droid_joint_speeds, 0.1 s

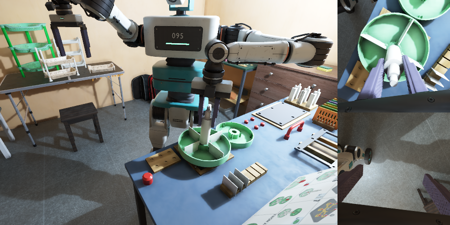R joints 114 -5 66 121 56 98 57, 183 -487 341, 0 0 -100, 0 -100 0, 128. L joints 89 45 -89 124 -91 91 -109, 361 154 154, 0 0 -100, 13 99 0, 36. Torso joints 390. Base. Camera 927 127 517, -85 -18 -50, -21 98 0

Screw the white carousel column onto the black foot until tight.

[0.00, 0.00, 0.00, 0.00, 0.00, 0.00, 0.00, 0.00, -0.02, 0.00, 0.02, -0.01, -0.01, 0.01, -1.26, 0.79, 0.000, 0.000, 0.000, 0.00]
